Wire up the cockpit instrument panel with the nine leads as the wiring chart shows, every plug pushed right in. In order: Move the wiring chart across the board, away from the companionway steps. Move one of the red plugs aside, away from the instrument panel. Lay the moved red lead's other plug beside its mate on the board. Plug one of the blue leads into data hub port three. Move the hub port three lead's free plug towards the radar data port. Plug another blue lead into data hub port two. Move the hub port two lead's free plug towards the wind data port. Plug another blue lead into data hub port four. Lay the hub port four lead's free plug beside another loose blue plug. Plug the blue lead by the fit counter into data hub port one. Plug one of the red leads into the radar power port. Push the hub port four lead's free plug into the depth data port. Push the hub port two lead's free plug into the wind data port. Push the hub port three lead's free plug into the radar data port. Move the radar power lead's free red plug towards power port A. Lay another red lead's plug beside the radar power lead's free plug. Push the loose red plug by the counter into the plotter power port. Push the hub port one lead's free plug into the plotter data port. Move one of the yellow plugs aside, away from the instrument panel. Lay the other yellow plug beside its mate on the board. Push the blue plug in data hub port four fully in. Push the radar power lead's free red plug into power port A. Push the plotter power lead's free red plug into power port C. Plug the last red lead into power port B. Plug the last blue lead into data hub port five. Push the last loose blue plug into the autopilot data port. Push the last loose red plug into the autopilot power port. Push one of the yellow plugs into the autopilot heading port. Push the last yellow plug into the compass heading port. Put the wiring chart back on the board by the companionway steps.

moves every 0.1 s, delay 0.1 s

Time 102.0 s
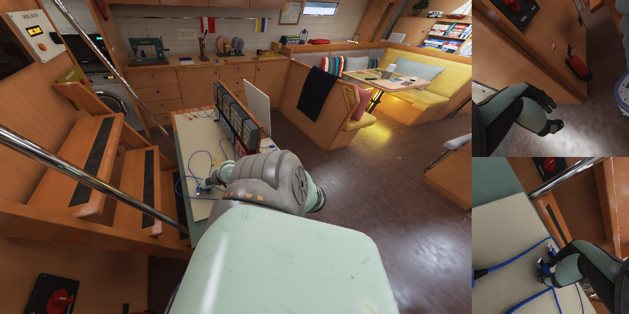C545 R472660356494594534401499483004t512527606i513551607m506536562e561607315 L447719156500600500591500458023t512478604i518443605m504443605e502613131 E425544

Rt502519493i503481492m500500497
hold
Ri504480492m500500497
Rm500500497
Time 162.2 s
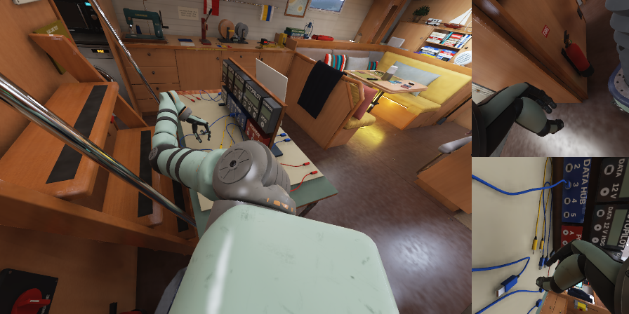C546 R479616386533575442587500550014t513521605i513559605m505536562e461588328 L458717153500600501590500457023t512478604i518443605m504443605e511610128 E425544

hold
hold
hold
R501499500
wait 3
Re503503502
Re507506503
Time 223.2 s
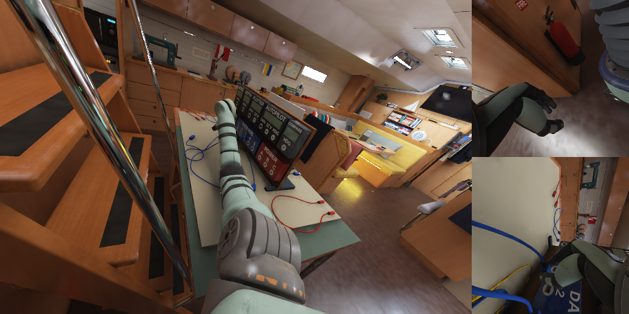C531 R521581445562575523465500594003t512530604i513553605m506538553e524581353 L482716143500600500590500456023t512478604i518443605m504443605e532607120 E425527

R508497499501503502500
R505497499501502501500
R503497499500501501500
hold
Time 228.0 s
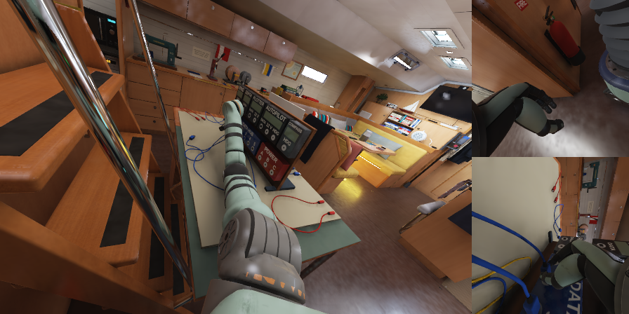C531 R527581446560576523463501593003t513531604i513554605m506538553e527580353 L482716143500600500590500456023t512478604i518443605m504443605e532607120 E425527

R505499499t504533481i506467481
R507499500t504533481i505467481m500500499
R509499501
R510499501
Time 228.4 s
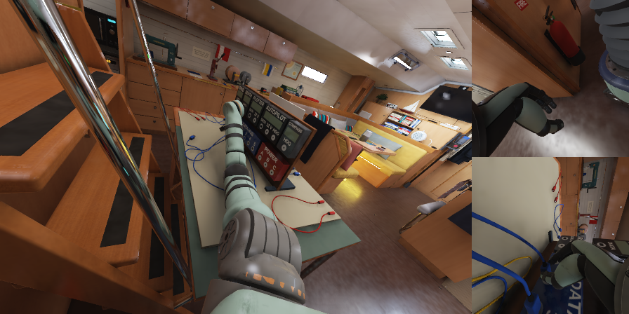C531 R528581446560576524463501593001t513532603i514553604m506538553e528581353 L483716143500600500590500456023t512478604i518443605m504443605e532607120 E425527

R510499501
R509499501
R509500500
R509500500
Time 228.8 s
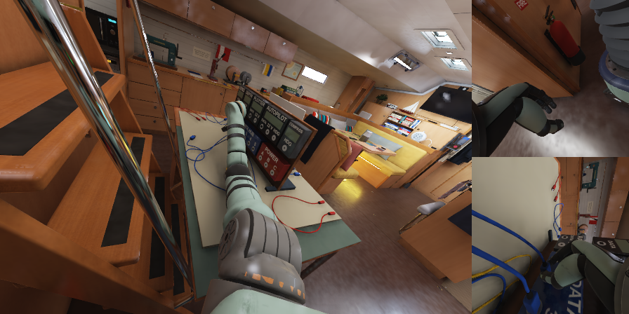C531 R530581446560577524462500593001t513532603i514553604m506538552e530580353 L483716143500600500590500456023t512478604i518443605m504443605e533606120 E425527

Rt505532480
R506499501
R503499500
R502499500
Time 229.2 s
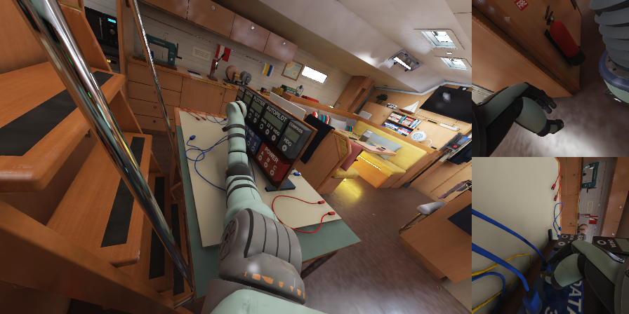C531 R530581446560577524462500593001t513532603i514554604m506538552e530580353 L483716143500600500590500456023t512478604i518443605m504443605e533606120 E425527

hold
R503499499
hold
Rt503525487i505473487
R501499499t501509497i501490497
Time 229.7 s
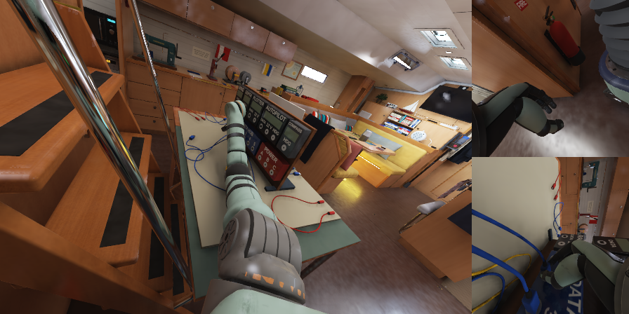C531 R529581446560576524463501593001t513532603i513553604m506538552e529580353 L483716143500600500590500456023t512478604i518443605m504443605e532606120 E425527

R500497498t500499500i500501500
R498493497
R494488496
R487481493i500499500
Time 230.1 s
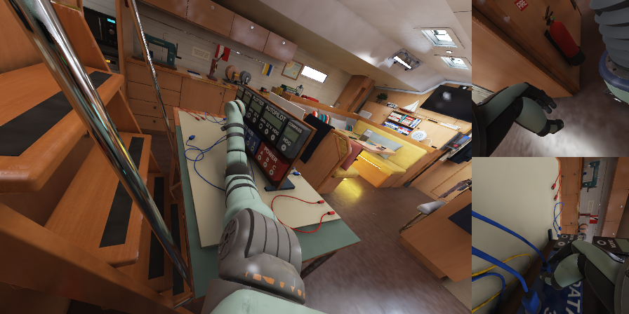C531 R529580446560576523463501593005t513530604i513556605m506538552e528580353 L482716143500600500590500456023t512478604i518443605m504443605e532607120 E425527

R481477491t500498500i500502500 L500500499
R473474488501500500500t500493500m500499503
R467473485501500499500t500492501m500499505
R464473483501499499500i500500501m500500506
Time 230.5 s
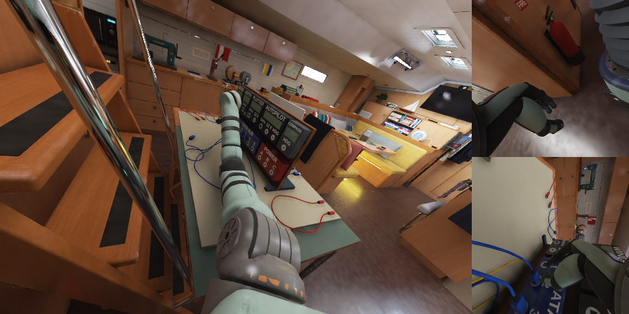C531 R520572443560576524463500593007t513528603i513557605m506537553e521577354 L482716143500600500590500456023t512478604i518443605m504443605e532607120 E425527

R465474484501499499500m500500505
R472478487i500499500m500500505
R481485490500500500500m500499503
R491491494m499500502
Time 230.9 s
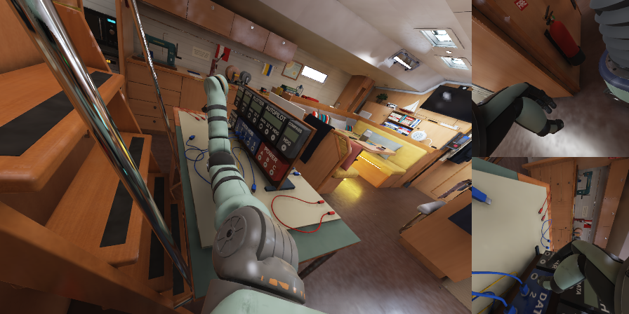C531 R506562437562575525462500593012t513522604i513557606m506537559e511573354 L482716143500600500590500456023t512478604i518443605m504443605e532607120 E425527

R498496498500500500500t500499500m499500501
hold
Rm500500501
R500497498500499500500
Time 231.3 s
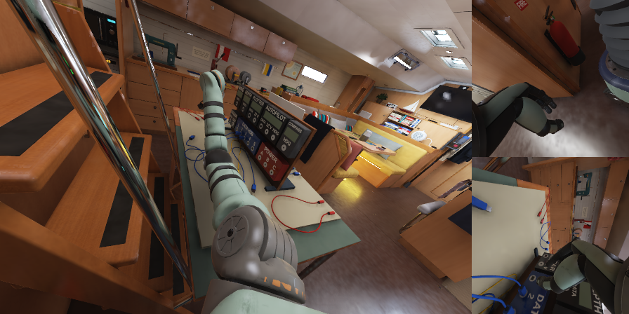C531 R502560436562574525462500593012t513522604i513557605m505536562e509572353 L482716143500600500590500456023t512478604i518443605m504443605e532607120 E425527

R500492496500495500500
R500486493500490500500e505501501
R500477488500482500500
R499469485500475500500
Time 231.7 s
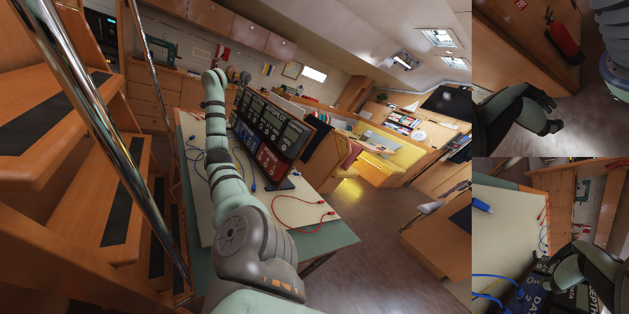C531 R502557434560574530455500589013t513521604i513557605m505536562e510572354 L483716143500600500590500456023t512478604i518443605m504443605e532607120 E425527

R499463483500471500500
R499461481500469500500
R499461481500468501500
R499462482500468500500
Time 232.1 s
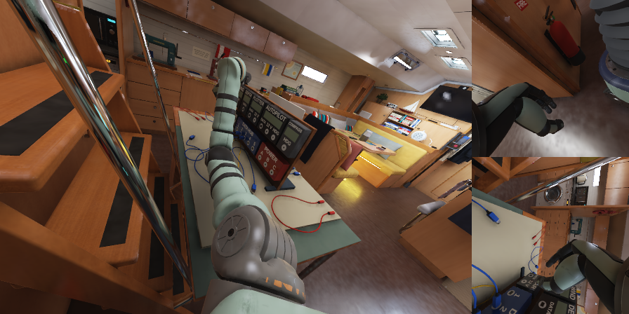C531 R501545429545574549426500568013t513521604i513557605m505536562e509568354 L482716143500600500590500456023t512478604i518443605m504443605e532606120 E425527

R499466480500468500500
R498473478499468500500e487471497
R497483477499471500500e494478499
R498491478500475501500e524498506
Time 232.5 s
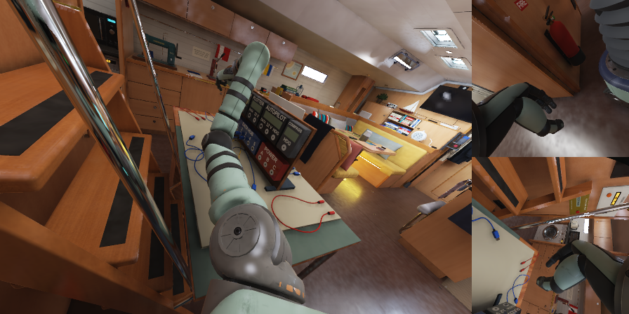C531 R498529420513574566402500519013t513521604i513557605m505536562e504555354 L482716143500600500590500456023t512478604i518443605m504443605e532606120 E425527

R498495478500475501500e552509510
R498498473499471500500e559507507
R497498469499468500500e551500503
R495498468499467500500e543498499
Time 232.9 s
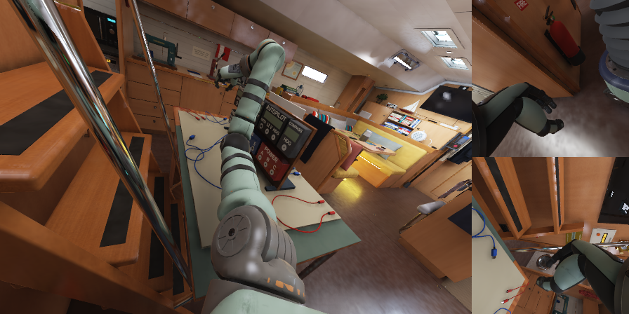C531 R496527410486574566402501479013t513521604i513557605m505536562e522557357 L482716143500600500590500456023t512478604i518443605m504443605e532606120 E425527

R493501468499469501500e536498498
R492508467499475501500e526506498
R493516466499481500500e522516497
R492526465499489500500e521529495
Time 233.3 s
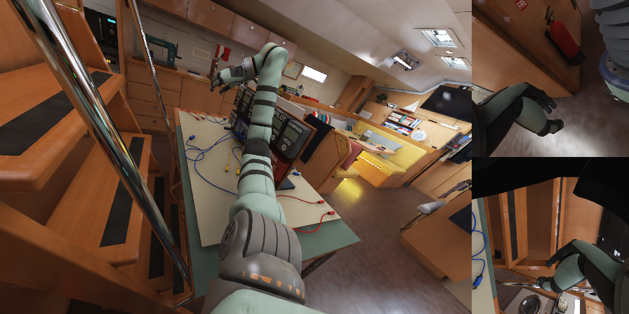C531 R492529396460574554420501440013t513521604i513557605m505536562e537557356 L482716143500600500590500456023t512478604i518443605m504443605e532607120 E425527

R492528468499495500500e520529494
R495522476e515523494
R497514485e508515496
R499505493498499501500
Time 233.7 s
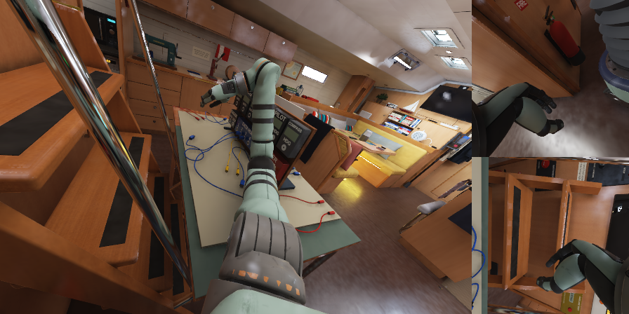C531 R488540383455574550427501432013t513521604i513557605m505536562e545569354 L482716143500600500590500456023t512478604i518443605m504443605e532606120 E425527

hold
hold
hold
R501496498 L500497500
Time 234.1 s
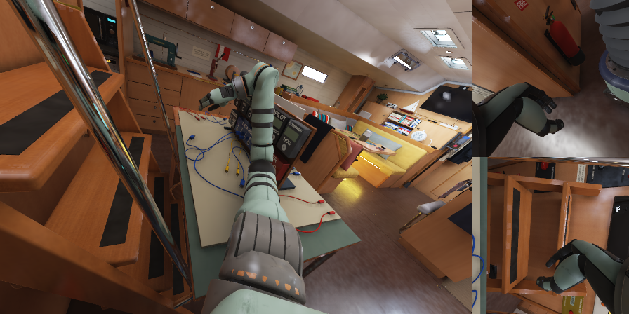C531 R488542381454574549427500431013t513521604i513557605m505536562e546570353 L482715143500600500590500456023t512478604i518443605m504443605e532606120 E425527

R502491498e510490498 L499493500e499494499
R502486498e516482496 L498488500e499490499
R503481498501500501500e515478496 L499483500501500501500e500485499
R503478499e513475497 L500480499e502482499
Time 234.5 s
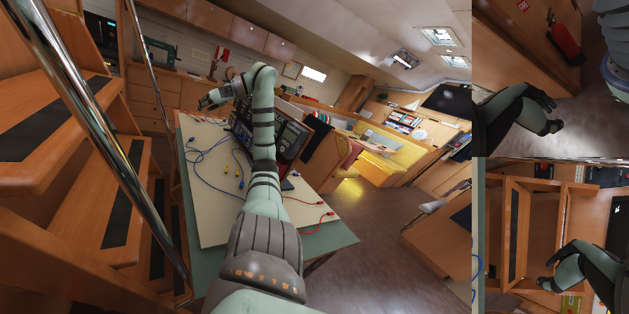C531 R486542382454574548427500431013t513521604i513557605m505536562e548569353 L480716144500600500590500456023t512478604i518443605m504443605e530607120 E425527

R502474499e512470497 L499476499e504479498
R501473499e511469498 L500474500e505478497
R500476499e509473498 L500476500e503479497
R500477498e508475498 L500478499e502480498
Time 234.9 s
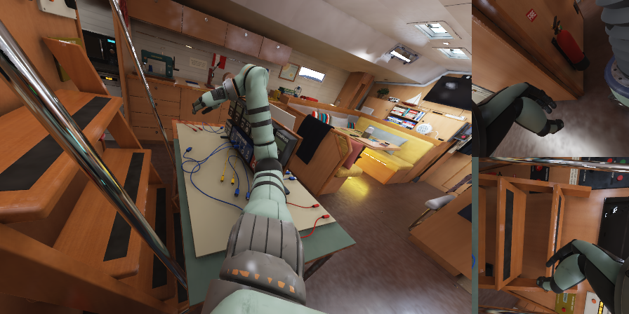C530 R479543384453574549428500431013t513521604i513557605m505536562e545568354 L472717146499600501590501457023t512478604i518443605m504443605e525610121 E425527

R501477498e508475498 L501478500e502481499
R501478499e508475498 L501479500e502481499
R501479499e507477498 L501480499e501482499
R500479499e506477498 L501480499e501481499
